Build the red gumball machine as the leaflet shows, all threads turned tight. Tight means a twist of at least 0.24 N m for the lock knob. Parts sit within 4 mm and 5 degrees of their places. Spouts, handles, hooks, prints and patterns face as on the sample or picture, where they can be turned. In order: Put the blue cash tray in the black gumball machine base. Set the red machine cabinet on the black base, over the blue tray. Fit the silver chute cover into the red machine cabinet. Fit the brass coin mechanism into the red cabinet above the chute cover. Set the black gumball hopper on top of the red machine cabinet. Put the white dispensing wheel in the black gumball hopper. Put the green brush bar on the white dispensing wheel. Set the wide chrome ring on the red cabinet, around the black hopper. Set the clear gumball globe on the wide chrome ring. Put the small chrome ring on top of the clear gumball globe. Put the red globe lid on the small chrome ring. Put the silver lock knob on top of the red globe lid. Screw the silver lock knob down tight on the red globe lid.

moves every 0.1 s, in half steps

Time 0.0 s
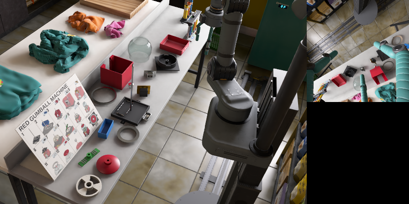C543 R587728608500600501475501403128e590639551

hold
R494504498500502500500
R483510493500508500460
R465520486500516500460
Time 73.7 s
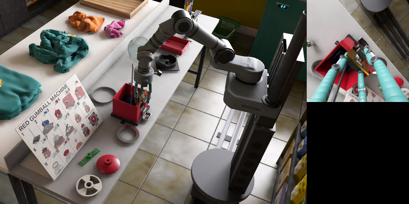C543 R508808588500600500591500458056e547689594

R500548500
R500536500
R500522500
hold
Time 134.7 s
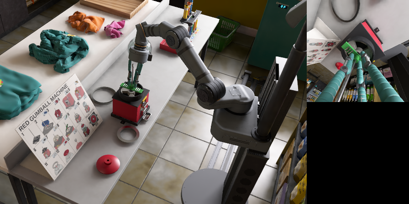C543 R494790599487595471536532588026e543701581

R498510501
R498510499
R498510499
R500500500500500500500
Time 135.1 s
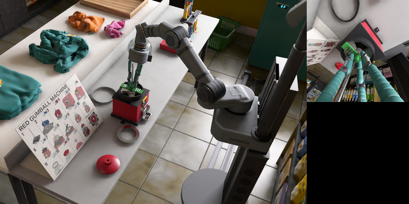C543 R494791599487595470536532587026e542702581

R498500501
hold
hold
hold
hold
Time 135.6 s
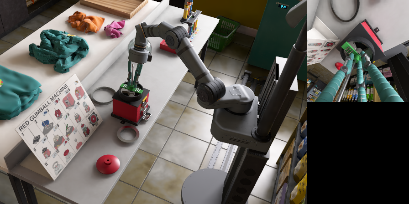C543 R494791599487595470536532587026e542702581

hold
R500500500
R502500499501502502500
R502502499
R502506499500500500500
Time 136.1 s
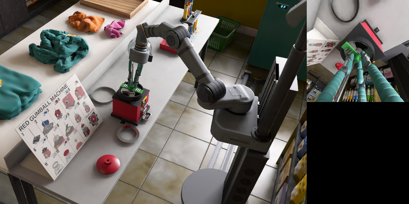C543 R495791599486595471536532587026e543701580

R500510500
R500510500
R500508500
R501508498
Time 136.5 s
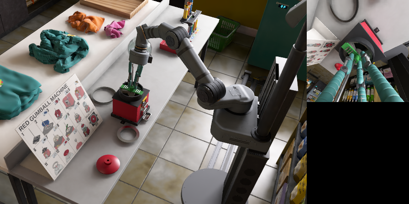C543 R495793599486595471536532587026e543702581

R500506500
R500506500
hold
R500500500
hold
